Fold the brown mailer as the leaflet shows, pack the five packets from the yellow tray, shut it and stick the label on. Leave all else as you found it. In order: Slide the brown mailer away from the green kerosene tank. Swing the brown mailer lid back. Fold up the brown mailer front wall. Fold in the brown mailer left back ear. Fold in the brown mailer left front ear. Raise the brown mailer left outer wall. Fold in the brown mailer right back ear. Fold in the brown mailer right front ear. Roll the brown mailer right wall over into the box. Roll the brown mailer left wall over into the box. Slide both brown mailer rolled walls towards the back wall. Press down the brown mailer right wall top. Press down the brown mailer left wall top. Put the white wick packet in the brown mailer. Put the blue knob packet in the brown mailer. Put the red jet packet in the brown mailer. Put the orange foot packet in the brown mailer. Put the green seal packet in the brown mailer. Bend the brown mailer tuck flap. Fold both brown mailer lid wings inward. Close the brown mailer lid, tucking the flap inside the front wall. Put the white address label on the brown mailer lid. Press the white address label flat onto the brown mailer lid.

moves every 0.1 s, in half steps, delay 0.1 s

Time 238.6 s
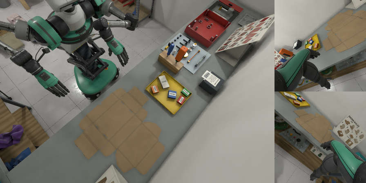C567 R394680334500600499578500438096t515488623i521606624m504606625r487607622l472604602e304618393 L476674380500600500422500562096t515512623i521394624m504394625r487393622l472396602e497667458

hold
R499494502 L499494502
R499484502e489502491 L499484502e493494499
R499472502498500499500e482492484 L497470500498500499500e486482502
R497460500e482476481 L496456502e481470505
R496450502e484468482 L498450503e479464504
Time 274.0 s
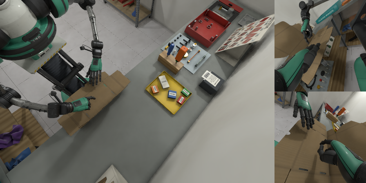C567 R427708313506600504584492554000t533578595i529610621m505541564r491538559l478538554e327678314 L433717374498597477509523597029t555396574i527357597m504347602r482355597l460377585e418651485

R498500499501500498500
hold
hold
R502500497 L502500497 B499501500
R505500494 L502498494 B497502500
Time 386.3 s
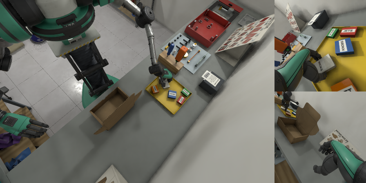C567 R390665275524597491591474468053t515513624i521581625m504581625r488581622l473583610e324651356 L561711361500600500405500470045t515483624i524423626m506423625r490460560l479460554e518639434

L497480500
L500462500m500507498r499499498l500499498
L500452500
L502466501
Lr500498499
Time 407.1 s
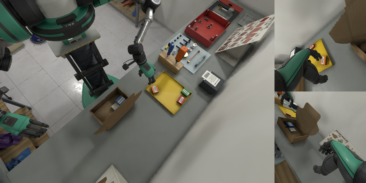C567 R390665275525597491591474468053t515513624i521581625m504581625r488581622l473583610e324651356 L525683351501600508423496564062t515492624i524415625m506415625r490459566l478461559e526624445

L600518467498498503500e506498479
L598520463498498503500e505504468
L599520461e503510461
L598520460496496502500
L597522462
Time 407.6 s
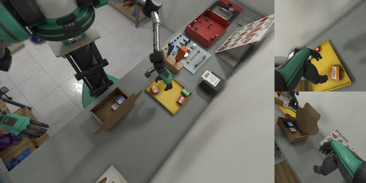C567 R390665275524597491591474468053t515513624i521581625m504581625r488581622l473583610e324651356 L552688342497600507422493562062t515492624i524415625m506415625r490459566l478461559e527624440

L597520462496498502500
L598518460498498503500
L599520459
L592520461497498500500
L557512476
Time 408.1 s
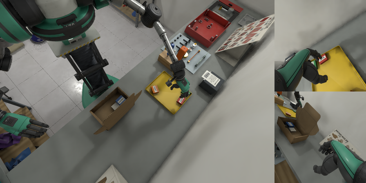C567 R390665275524597491591474468053t515513624i521581625m504581625r488581622l473583610e324651356 L578694332494600505421492560062t515492624i524415625m506415625r490459566l478461559e525627422

hold
hold
hold
L500518500t500497500i500502500m500502500
L503536500t500496500
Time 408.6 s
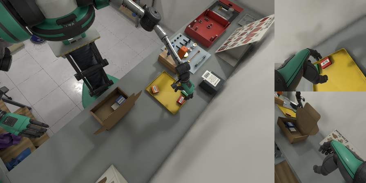C567 R390665275524597491591474468053t515513624i521581625m504581625r488581622l473583610e324651356 L583695331494600504420493560062t515492624i524415625m506415625r490459566l478461559e524627415

L503544500t500498500
L502540497t500495500i500502500m500503500
L500532500t499500500i500501500m500501500
L500522500t500501500
L500518500i500499500m500499500
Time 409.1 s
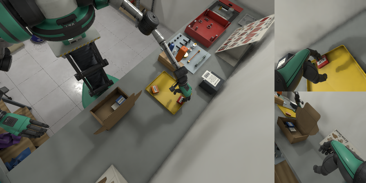C567 R390665275524597492591474468053t515513624i521581625m504581625r488581622l473583610e324651356 L583705331494600504420493560055t515487624i524418625m506418625r490459566l478461559e521630411

L498516499500498500500t500501500
L499512502
hold
hold
Lm500498501
hold
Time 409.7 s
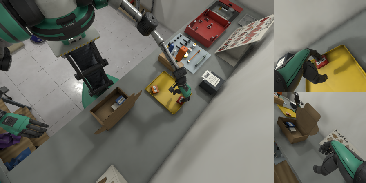C567 R390665275525597491591474468053t515513624i521581625m504581625r488581622l473583610e324651356 L583706330495600503420494560056t515489624i524418625m506418625r490459566l478461559e520631409

L491510508
L483508515i500498500
L479508519
L479508519e509498530
L479506519i500501500m500502501e508496529
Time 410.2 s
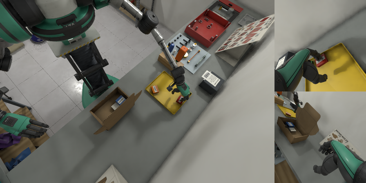C567 R390665275525597492591474468053t515513624i521581625m504581625r488581622l473583610e324651356 L580706333496600503420494560059t515489624i524416625m506414625r490459566l478461559e522631416

L481504518m500503501
L493500509498500499500
L508498496492500491500m500504500
L521498486488500483500
L522500482485500480500m500501500
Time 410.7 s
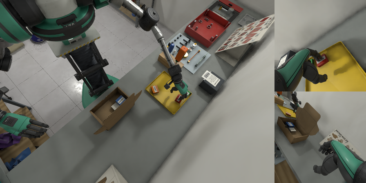C567 R390665275524597492591474468053t515513624i521581625m504581625r488581622l473583610e324651356 L580706334500600500420500560057t515489624i524417625m506418626r490459566l478461559e523632420

L513502487490500487500m500499500
hold
hold
hold
L507504495
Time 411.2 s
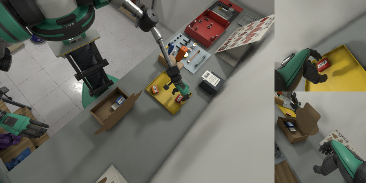C567 R390665275524597492591474468053t515513624i521581625m504581625r488581622l473583610e324651356 L582706331508600494420510560057t515489624i524417625m506417626r490459566l478461559e522633420

L510508490
L507512491
L504516495
L502518497
L501516498
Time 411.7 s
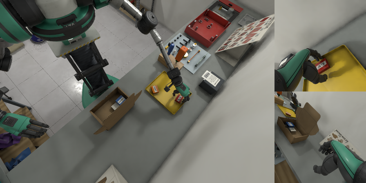C567 R390665275524597492591474468053t515513624i521581625m504581625r488581622l473583610e324651356 L584710330508600494420510560057t515489624i524417625m506417626r490459566l478461559e520634415

L500508500
L499504502
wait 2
Lt500495500i500505500m500505499
hold
L500504500i500505500m500505500
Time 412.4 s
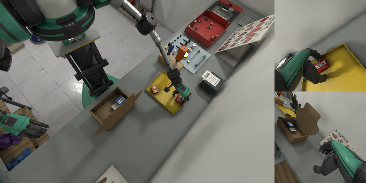C567 R390665275525597491591474468053t515513624i521581625m504581625r488581622l473583610e324651356 L584710330508600494420510560056t515489624i524418625m506418626r490459566l478461559e520634415

Lt500495500i500505500m500505500
Li500505500m500505500
Lt500496500i500505500m500505500
Lt500495500i500505500m500505500
Li500505500m500505500
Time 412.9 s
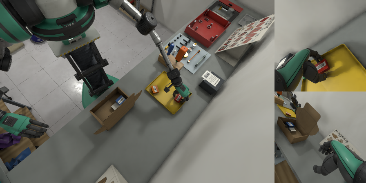C567 R390665275525597491591474468053t515513624i521581625m504581625r488581622l473583610e324651356 L584711330508600494420509560043t515485624i524427625m506426625r490459566l478461559e520634414

Lt500495500i500505500m500505500
Lt500499500i500505500m500505500
Lt501495499i500501499m500501499
Lt501489499i499503499m500503499r500500498l501500498
Lt501483497i499505498m500505498r500500497
Li499506499l501500497
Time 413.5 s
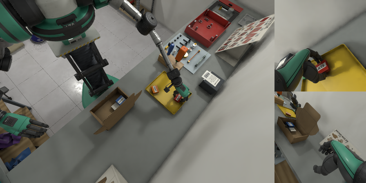C567 R390665275525597491591474468053t515513624i521581625m504581625r488581622l473583610e324651356 L584711330508600494420510560037t515482624i523431625m506431625r490459565l479461559e520634414

Lt501484497i499508499m500507498r500500497
Lr500500497l500500498
Ll500500498
Lr500500497l500500498
hold
Lr500499497l500499498
L498500503
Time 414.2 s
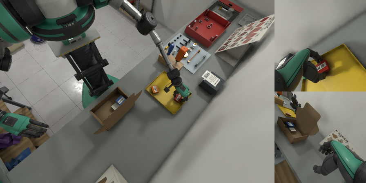C567 R390665275525597491591474468053t515513624i521581625m504581625r488581622l473583610e324651356 L584711330508600494420510560035t515481624i523431626m507431625r490459559l479460554e520634414

L493494509
L489486511r499499498l500499498
L489480511
L491472508
L496462505
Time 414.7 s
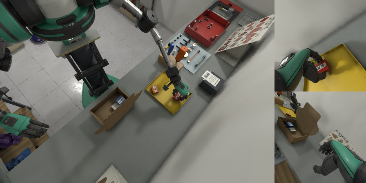C567 R390665275524597492591474468053t515513624i521581625m504581625r488581622l473583610e324651356 L582708332508600494420510560035t515481624i523431626m507431625r490458556l478459551e521634419

L499466502
L500482500
hold
hold
L499456502
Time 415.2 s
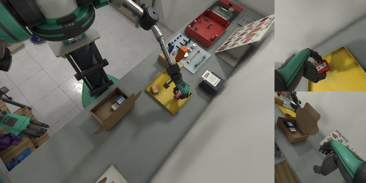C567 R390665275524597492591474468053t515513624i521581625m504581625r488581622l473583610e324651356 L582702332508600494420510560035t515481624i523431626m507431625r490458556l478459551e523632423

L491414505e521466535
L463410514
L432436525500502500500
L411466535
L402482537502504501500
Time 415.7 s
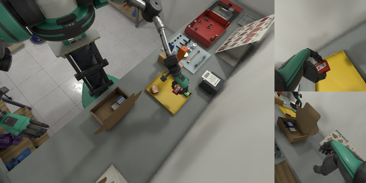C567 R390665275524597492591474468053t515513624i521581625m504581625r488581622l473583610e324651356 L572686335509599493421511560035t515481624i523431626m507431625r490458556l478459551e526626433

L396490538
L396492538
L398494539500504503500
L399492537
L397492536502504501500e498484529
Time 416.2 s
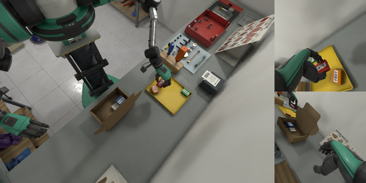C567 R390665275524597492591474468053t515513624i521581625m504581625r488581622l473583610e324651356 L546683345508599493423511562035t515481624i523431626m507431625r490458556l478459551e526623447

L394492534e497492520
L393492525502504501500e495504506
L393496512e493522492
L396496487500504500500e492544465
L400496465
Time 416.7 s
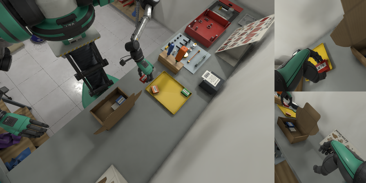C567 R390665275524597491591474468053t515513624i521581625m504581625r488581622l473583610e324651356 L518681351508599493424510564035t515481624i523431626m507431625r490458556l478459551e524623451

L411498442502504501500
L419498428
L425500420500504500500
L428500420e464544400
L428500420500502500500e460534402
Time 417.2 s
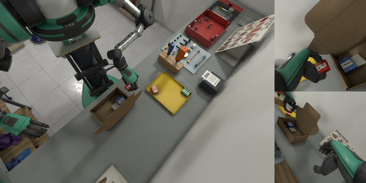C567 R390665275524597491591474468053t515513624i521581625m504581625r488581622l473583610e324651356 L496681334507599493426510567035t515481624i523431626m507431625r490458556l478459551e518640430

L428500420500504500500e453526404
L428500420e451520408
L428500420e448514411
L428500420498502499500e443508414
L430504424498504499500e441502423
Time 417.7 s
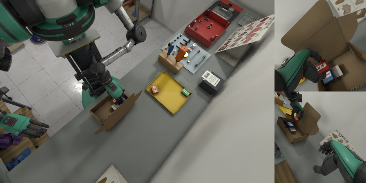C567 R390665275524597492591474468053t515513624i521581625m504581625r488581622l473583610e324651356 L477682312507600494427510568035t515481624i523431626m507431625r490458556l478459551e505647404

L443530437e448504446
L459550455499502502500
L479540478
L495516493
hold
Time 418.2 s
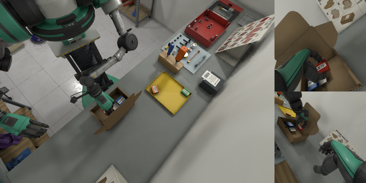C567 R390665275524597492591474468053t515513624i521581625m504581625r488581622l473583610e324651356 L465689300507600494429510570035t515481624i523431626m507431625r490458556l478459551e493648391

hold
hold
hold
L500516500
L503532500
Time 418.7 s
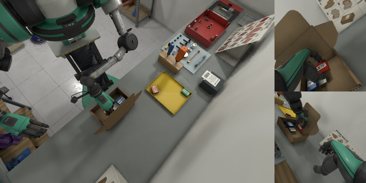C567 R390665275524597492591474468053t515513624i521581625m504581625r488581622l473583610e324651356 L465689300507600493429510570035t515481624i523431626m507431625r490458556l478459551e493648391

L503544500
L501550498
L500554500
L500552500
L500546500e493504502
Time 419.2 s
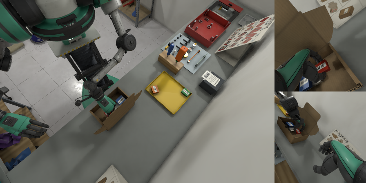C567 R390665275524597492591474468053t515513624i521581625m504581625r488581622l473583610e324651356 L466702300507600493429510570035t515481624i523431626m507431625r490458556l478459551e490650393

L500538500
L500528500i500508498m499508498r500499500l500499500
L499524502
L500514500
hold
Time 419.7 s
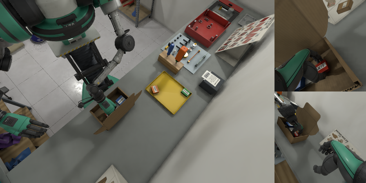C567 R390665275524597492591474468053t515513624i521581625m504581625r488581622l473583610e324651356 L466711300507600493429510570035t515481624i524431626m506431626r490458556l478458551e488652393

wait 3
Lt501492499i500504499m500504499
Lt500499500i500500501m500501500
L500500500t500501500i500499500m500499500
Lt500502500i500498500m500498500
Lt500502500m500498500
Lt500503500i500497500m500497500
Lt500505500i500493500m500493500r500500503l501502502
Lm500494499r500501504l500501503
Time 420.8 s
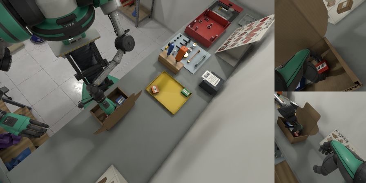C567 R390665275524597492591474468053t515513624i521581625m504581625r488581622l473583610e324651356 L466711300507600493429510570041t514484624i524428626m506427626r490457556l478458551e488652393

Lt501505500i499496499r500502507l501502505
Ll500501503
L500490500r500499503
L500472500r500500502l500500502
L500448500t500498500r500500502
